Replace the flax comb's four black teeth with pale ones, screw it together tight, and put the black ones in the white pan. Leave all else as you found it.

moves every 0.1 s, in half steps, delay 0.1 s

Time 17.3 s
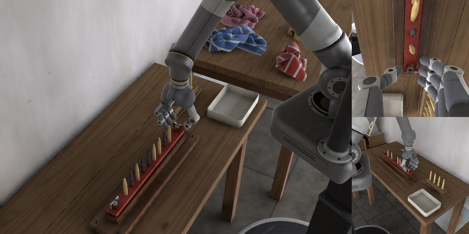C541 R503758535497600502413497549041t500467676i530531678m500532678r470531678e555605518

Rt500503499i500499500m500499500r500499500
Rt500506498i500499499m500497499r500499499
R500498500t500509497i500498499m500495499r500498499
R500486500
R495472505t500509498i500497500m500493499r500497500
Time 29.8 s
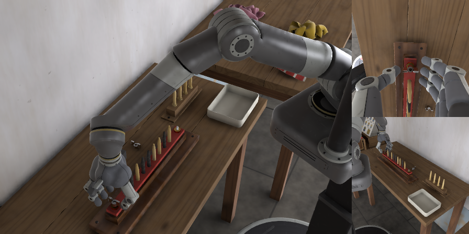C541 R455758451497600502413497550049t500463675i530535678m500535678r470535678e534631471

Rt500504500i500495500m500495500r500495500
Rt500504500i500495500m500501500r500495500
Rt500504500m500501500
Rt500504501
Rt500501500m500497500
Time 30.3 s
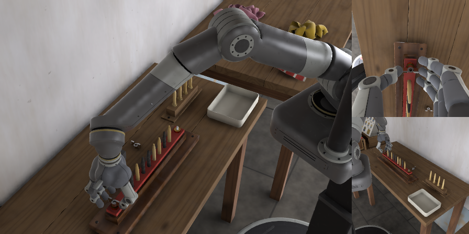C541 R455758451497600502413497549040t500469676i530528678m500532678r470528678e534631471

R500496500t500504499i500498499m500495499r500498499
R500484500t500507498i500497499m500493499r500497499
R494472503
R470474518t500508498i500496500m500492499r500496500
R442484536m500491498
R424502550
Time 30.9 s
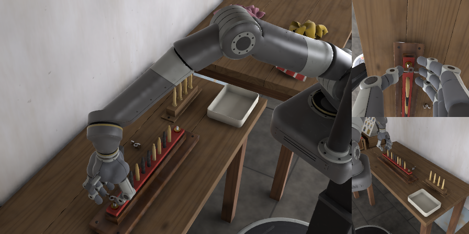C541 R452754452497600502413497549038t500471675i530524677m500532679r470524677e534630472

R421516561t500506499m500491498
R445530576t500504499m500492498
R471544586t500503499i500501500r500501500
R496554589t500501500m500493499
R513560583t500501500i500502501r500502501
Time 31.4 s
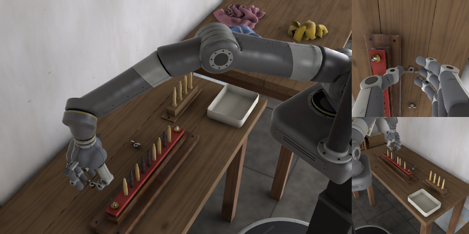C541 R436759471498600502413497549038t500471675i530522677m500532679r470522677e525646481

R516568560m500494499
R511574537
R506560517i500501500r500501500
R503536504t500501500m500495499
R500514500
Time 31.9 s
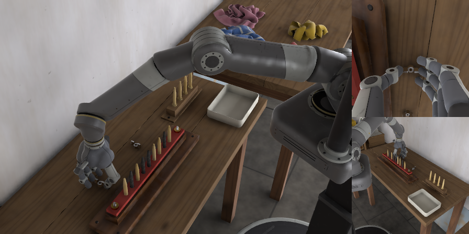C541 R438778485498600501413497549038t500469676i530524678m500531679r470524678e522654489

Ri500501500r500501500
Rm500496499
R500500500500502500500
Rt500502499
hold
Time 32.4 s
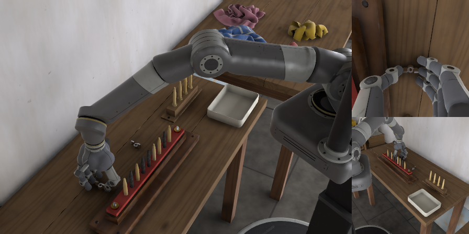C541 R438779485497600502413497550038t500469676i530525678m500531679r470525678e522655489

Rm500497499
Rt500501500m500499500
Rt500499500i500501500m500501500r500501500
Rt500498500i500502500m500502500r500502500
Rt500496500i500504500m500504500r500504500
Rt500495500i500505500m500505500r500505500
Rt500494500i500509500m500505500r500509500
Rt500496500m500503500
Rm500501499
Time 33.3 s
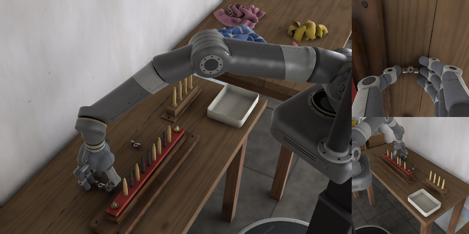C541 R438780485497600502413497550049t500463676i530531678m500536679r470531678e522655489

hold
hold
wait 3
R502496500
R502478500
R500456500
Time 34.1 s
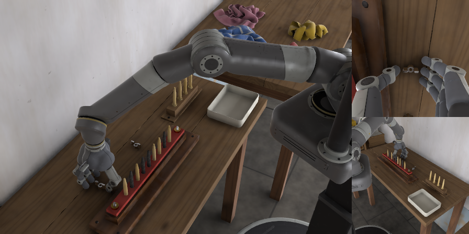C541 R438779485497600502413497550052t500461676i530536678m500537678r470536678e522655488

R500428500
R500406500
R502396502
R508398503
R525404505
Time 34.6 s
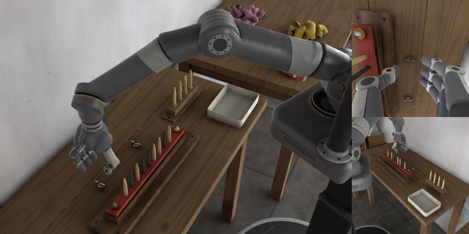C541 R439756485497600502413496550052t500461676i530536678m500537678r470536678e526641489

R548414510
R573438517
R591464520
R601486519
R603498519
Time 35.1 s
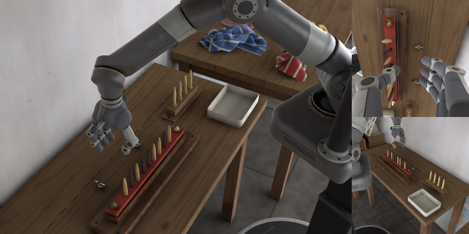C541 R456739489496600502413496550052t500461676i530536678m500537678r470536678e540617491

R602508521
R593522520
R560556512
R525588505
R506600501
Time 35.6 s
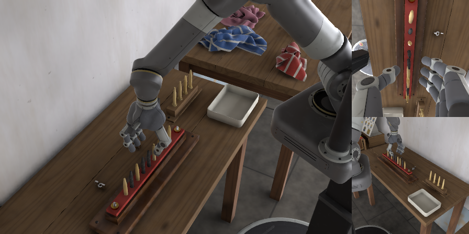C541 R479747493497600501413496550052t500461676i530536678m500537678r470536678e550605493

R500592500
R502568500
R502546500
R500522500
hold
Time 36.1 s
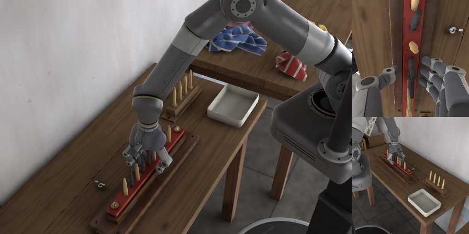C541 R479767493498600502413497550052t500461676i530536678m500537678r470536678e539617493

hold
hold
hold
R500500500t500509500i500492500m500492500r500492500
R500500500t500512500i500488500m500488500r500488500
Rt500507500i500494500m500493500r500494500
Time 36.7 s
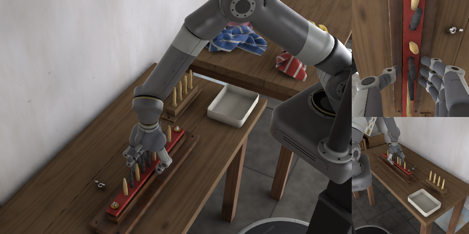C541 R479767493497600502413497550045t500465676i530533678m500533678r470533678e539618493

Rt500506498i500497499r500497499
Rt500511496i500495498m500497498r500495498
Rt500517494i500492498m500493498r500492498
Rt500517494i500491497m500492497r500491497
Rt500517494i500490497m500491498r500490497
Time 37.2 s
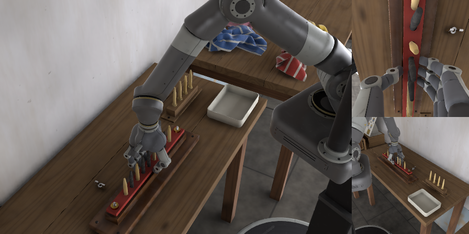C541 R479767493497600502413497550033t500472675i530528678m500528677r470528678e539618493

Ri500489497r500489497
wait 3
R500492500
R500478500
R502466500
R502460500
R500454500
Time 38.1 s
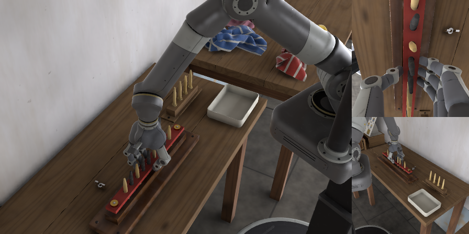C541 R479763493497600502414497550032t500472675i530527677m500528677r470527677e541615493

R500448500
R500440500
R500428500
R487428508
R466440521
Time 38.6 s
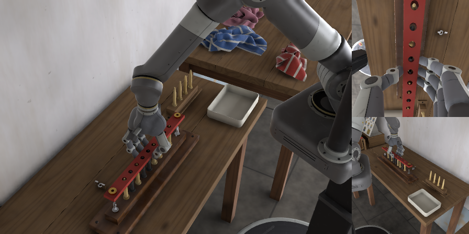C541 R479748493497600502413497550032t500472675i530527677m500528677r470527677e549606493

R446460533
R431484541
R425504544
R427518544
R436536539
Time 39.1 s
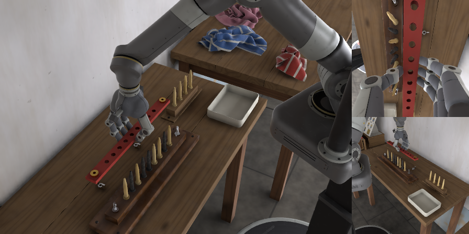C541 R464739502498600502413497550032t500472675i530527677m500528677r470527677e545611497

R449558529500498502500
R466574519
R485582510
R496584503
R500582500
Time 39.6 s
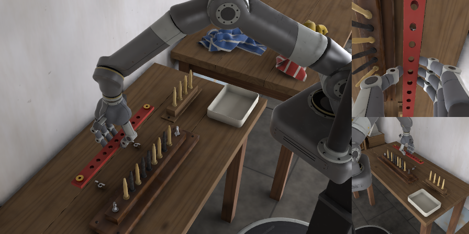C541 R452756509498600501413498549032t500472675i530527677m500528677r470527677e533628502

R500568498
R502548500
R502526500
R502508500
hold
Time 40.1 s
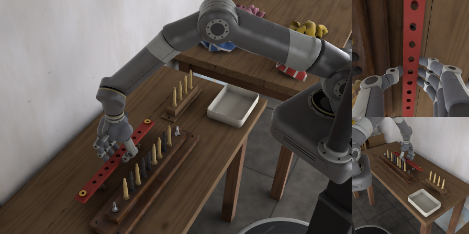C541 R452772509498600502413497549032t500472675i530527677m500528677r470527677e528638502

hold
hold
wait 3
R502504500500502500500
R502512498
R502514498
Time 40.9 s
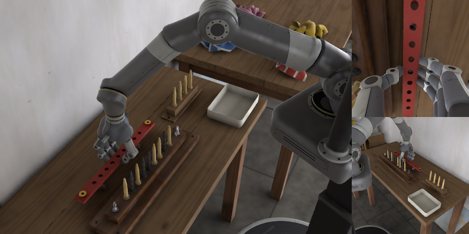C541 R452773509497600502413497550032t500472675i530527677m500528677r470527677e528638502

R500512500
R500508500
R500506500
R500502500500500502500
hold
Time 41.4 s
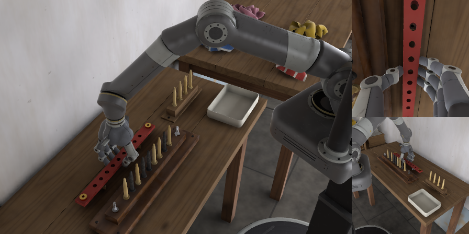C541 R452776509497600502413497550032t500472675i530527677m500528677r470527677e527641502

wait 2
Rt500513496i500492498m500493498r500492498
Rt500504499i500497500m500498500r500497500
Rt500499500i500501500m500501500r500501500
Rt500498500i500502500m500502500r500502500
Rt500497500i500503500m500503500r500503500
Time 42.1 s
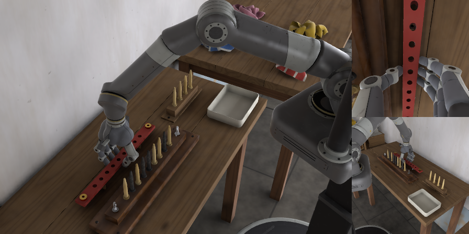C541 R452776509497600502414496550035t500470675i530529678m500529678r470529678e527640502

Rt500496500i500504500m500504500r500504500
Rt500493500i500506500m500506500r500506500
Rm500505500
Ri500504500r500504500
Rm500502500
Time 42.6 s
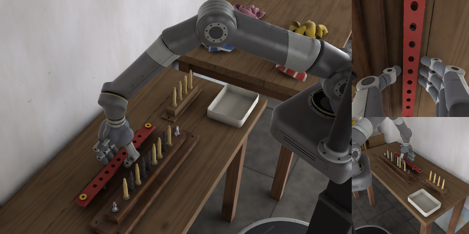C541 R452776509497600502414496550049t500463676i530535678m500535678r470535678e527640502

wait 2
Rt500499500
hold
R500496500
R500482500
R500460500
R502436500
R502422500
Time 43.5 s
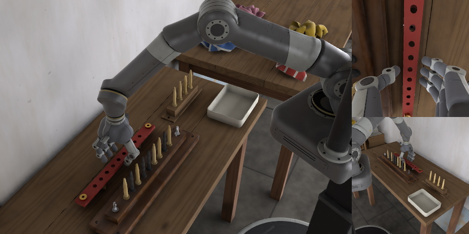C541 R452772509497600502414496550052t500461675i530536678m500536678r470536678e528637502

R500432502
R500454502
R500478500
hold
R500500500
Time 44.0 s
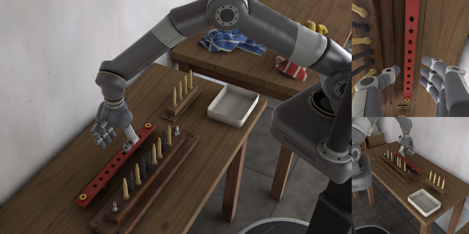C541 R452757509496600502414496550052t500461675i530536678m500536678r470536678e533628501

hold
hold
hold
Rt500497501i500505501m500503501r500505501
Rt500484505i500521503m500516504r500521503
Rt500465505i500555498m500531504r500555498
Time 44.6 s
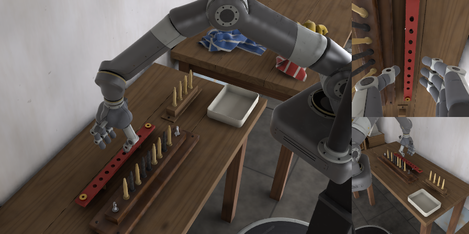C541 R452757509497600502414496550055t500460676i530539679m500538678r470539679e533628501

Rt500452500i500571485m500544500r500571485
Rt500461496i500562477m500539496r500562477
Ri500529486r500529486
Rt500489496i500513491r500513491
Ri500508494r500508494
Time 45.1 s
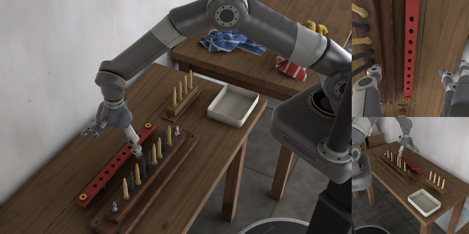C541 R452757509497600502414496550152t500411677i530617663m500589678r470617663e533628501

hold
R500496500t500507499m500492500
R500488500t500512500i500501499m500488500r500501499
R500476500t500511500m500489500
R500466500t500510499m500489499
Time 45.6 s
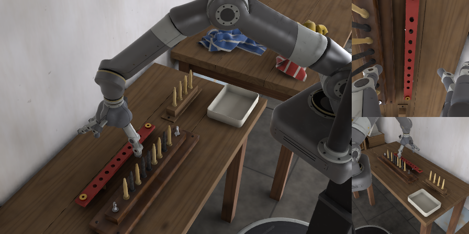C541 R452755509497600502414496550140t500417676i530624657m500580678r470624657e533627501

R504456501t500508500m500489500
R508448501500498500500t500507500m500489500
R517446504500496500500t500506500m500488500
R531452504500492500500t500506500m500488500
R543464506500488500500t500507500m500488500
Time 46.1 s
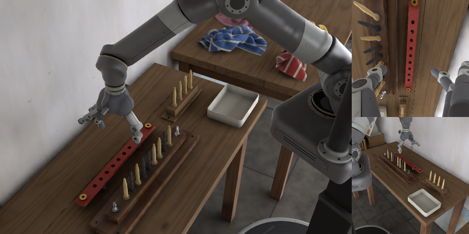C541 R455742510496600502412496548112t500428676i530623659m500563678r470625657e538619501

R554478509500486502500t500508499m500488500
R558490511502486502500t500509499m500488500
R560496510502486500500t500509500m500488500
R558498509500486500500t500509500m500488500
R558500511500486502500t500510500m500488500
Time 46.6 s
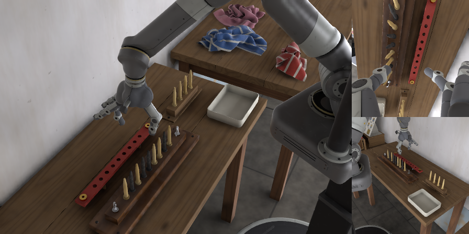C541 R470738512494600502407494536083t500439676i530623659m500545678r470625657e549607503

R560500510500486502500t500510500m500488500
R562500510500486502500t500509500m500488500
R558504509500486502500t500512500m500488500
R556512511502486500500t500512500m500495500
R545522508502488500500t500512500m500495500
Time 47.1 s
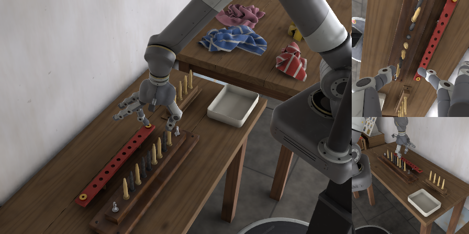C541 R486739515491600502403491522051t500453676i530623659m500528678r470625657e559599506

R531534504500492500500t500512500
R516540502t500512500m500498500
R504538501
R500534500t500504499i500501499m500492498r500498502
R500530500t500503500i500502498m500500499r500499500
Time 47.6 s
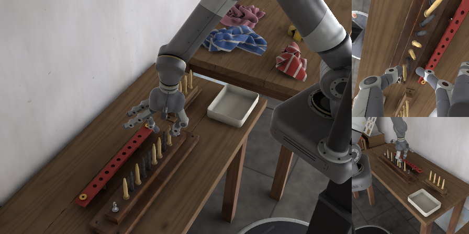C541 R491748516491600502402491517032t500469676i530623659m500524678r470625657e558600508

R502530500t500504499i500502498m500496499
R500530500t500509498i500499501m500491497r500497503
R500528500t500501500i500502498m500501501r500503497
R500520500t500501501i500503497m500505502
R500512500m500508502r500504496
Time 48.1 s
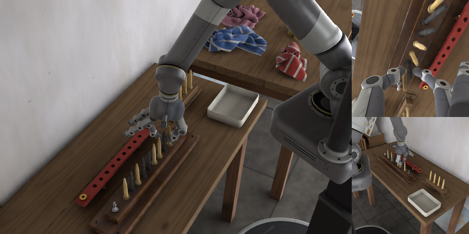C541 R492756515491600502402491518021t500474675i530622660m500518677r470622660e553605509

R500504500i500504496
hold
hold
Rt500506500i500503497m500495500
Rm500495500
Rt500506500m500495500
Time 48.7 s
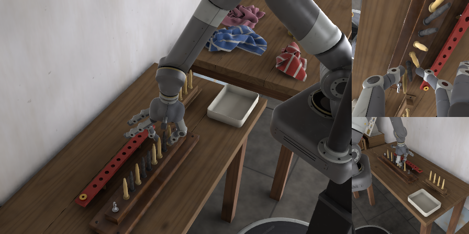C541 R492757515491600502402491518023t500476676i530621660m500522678r470625657e552606509

Rt500506500m500495500
Rt500505500m500495500
Rt500506500m500495500
Rt500506500m500495500
Rt500501499m500498499
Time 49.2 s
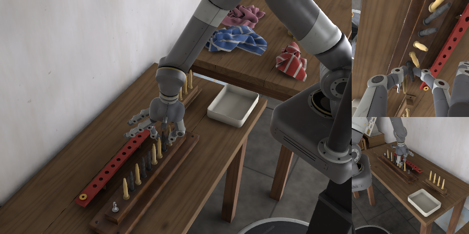C541 R492757515491600502402491518009t500483676i530621661m500516678r470625657e552606509

Rt500504498i500503498m500493497r500498502
Rt500507496i500499501m500487494r500493506
Rt500509496i500494505m500485494r500493506
Rt500509496i500492506r500492506
Ri500491507r500492506
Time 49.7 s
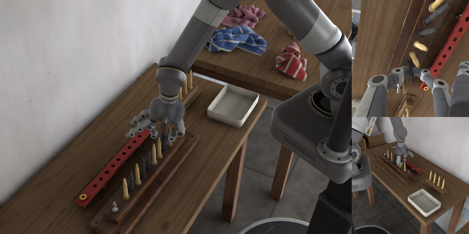C541 R492757515491600502402491518007t500484675i530618663m500515677r470619662e552606509

Ri500493505r500492506
Ri500492505r500492505
Ri500495503r500492505
Ri500495503r500492505
Ri500494503r500492505
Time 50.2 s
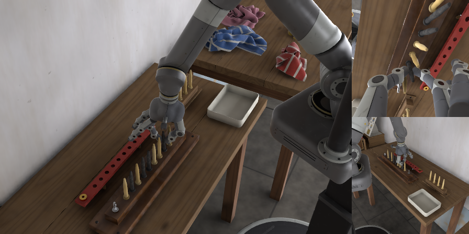C541 R492757515491600502402491518007t500485675i530607671m500514677r470607670e552606509

Rr500492504
Ri500495502r500494503
R500490500i500495502r500496502
R500472500i500495502r500496502
R502452500i500495502r500497501
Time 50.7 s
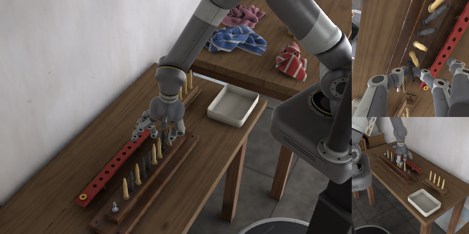C541 R491756515491600502402491518007t500485675i530598675m500515677r470597675e552605509

R502440500
R500426502
R503410504
R516404516498502502500
R533412536497504504500
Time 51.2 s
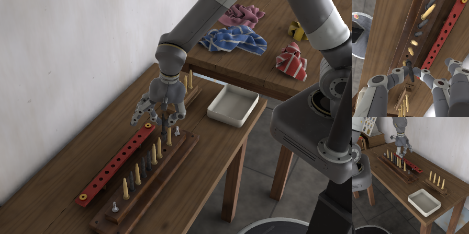C541 R492735516490599502402490518007t500485675i530595676m500515678r470594676e564596507

R552438556495506505500
R564470572493508507500
R571492579493510509500
R573500581493510509500
R575502581493510507500
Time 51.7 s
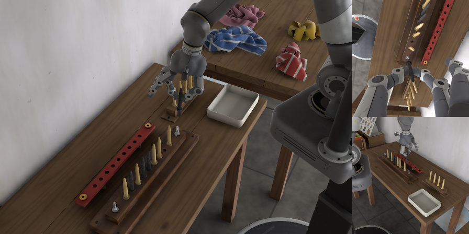C541 R508724534482598497405484525007t500485675i530595676m500515678r470594676e584586511

R573502581493510507500
R573504581493510509500
R573502581495510509500
R575502581495510509500
R573502579493510509500
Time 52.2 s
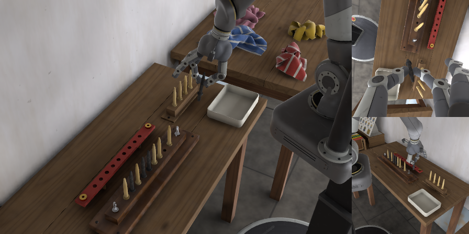C541 R528724556473596493409477535007t500485675i530594676m500515678r470594676e596584518

R573508581493510509500
R571516579495510509500e518512542
R566534572495510507500
R557558563495508507500
R542580547497506504500
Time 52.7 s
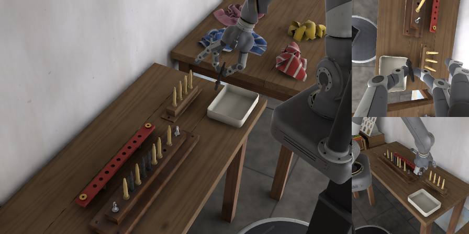C541 R547730577465593490415472545007t500485675i530594676m500515678r470594676e603587530

R526594529499504504500
R512586513
R504564503
R500538500
R500514498
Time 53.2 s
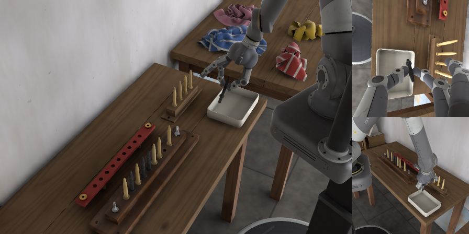C541 R552751583462592489417471548007t500485675i530594676m500514678r470594676e605599552

hold
hold
hold
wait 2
R498500500
hold
